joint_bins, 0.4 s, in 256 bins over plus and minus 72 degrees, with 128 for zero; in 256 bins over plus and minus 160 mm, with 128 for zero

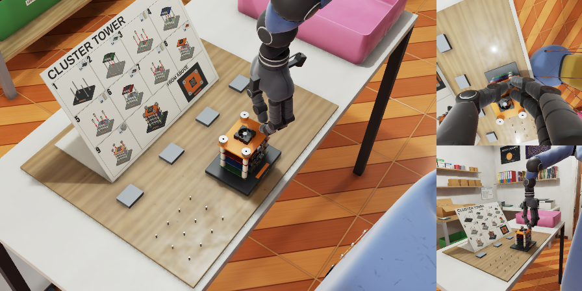R joints 127 31 -114 134 -66 20 14, 536 -93 146, 1 0 -100, -100 5 -1, 3, tips 0 -14 176, 15 12 178, -15 12 178. Torso joints 555. Camera -79 463 1088, 51 -35 -78, -57 -82 0

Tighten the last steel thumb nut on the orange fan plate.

129 128 126 128 131 128 57 6 128 128 128 128 128 128 128 128 128 128
